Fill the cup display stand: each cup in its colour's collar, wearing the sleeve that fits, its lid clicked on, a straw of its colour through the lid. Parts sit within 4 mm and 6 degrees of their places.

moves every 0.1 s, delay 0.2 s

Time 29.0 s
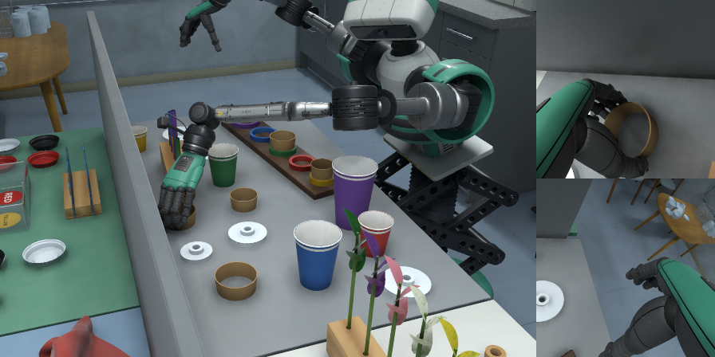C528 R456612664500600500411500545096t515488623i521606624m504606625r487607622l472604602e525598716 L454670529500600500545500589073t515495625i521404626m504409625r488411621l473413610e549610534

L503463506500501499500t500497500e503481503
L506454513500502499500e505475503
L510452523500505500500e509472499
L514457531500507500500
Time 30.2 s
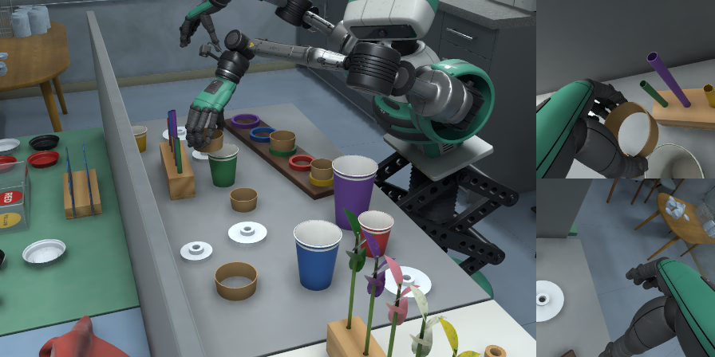C528 R456612664500600500411500545096t515488623i521606624m504606625r487607622l472604602e525598716 L469639565500600500567500575072t516494625i521405626m504409626r488412621l473413610e557589534

L524504552500511499500e498494511
L523505552501512499500e497494513
L523507552501511500500t500497500e494497516
L523508552500511500500e493498519
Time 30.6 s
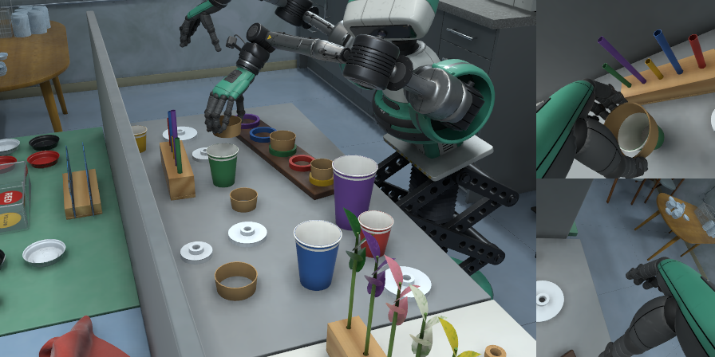C528 R456612664500600500411500545096t515488623i521606624m504606625r487607622l472604602e525598716 L479640587500600499578500563071t515494624i521406626m504410626r488412621l473413610e556586538

L523509551500511500500e492499521
L523509551500511500500e492499524
L523512551500511500500e492500525
L522515551501511499500e491503527
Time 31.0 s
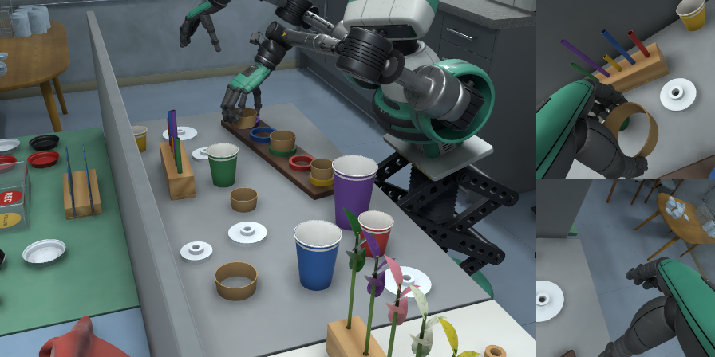C528 R456612664500600500411500545096t515488623i521606624m504606625r487607622l472604602e525598716 L489643608500600500587500550071t515493624i521406626m504410626r488413621l473413610e553585546

L520519547501510499500e488512525
L518523541500509500500e483527520
L513524529500507500500e484531511
Re500500500 L508521517e488528506
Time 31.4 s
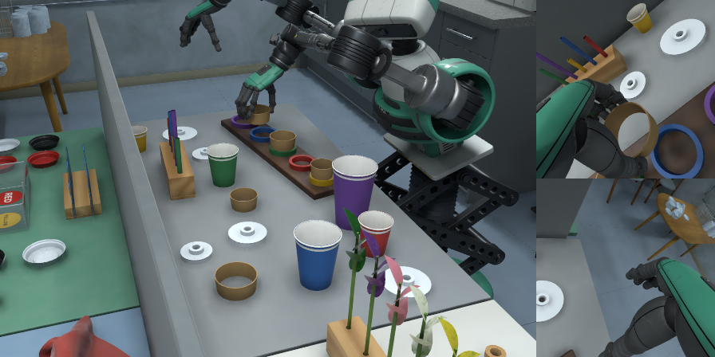C528 R456612664500600500411500545096t515488623i521606624m504606625r487607622l472604602e525597717 L498650628500600500593500537071t515493624i521406626m504410626r488413621l473413610e550586556

L504513507501501500500
hold
hold
hold
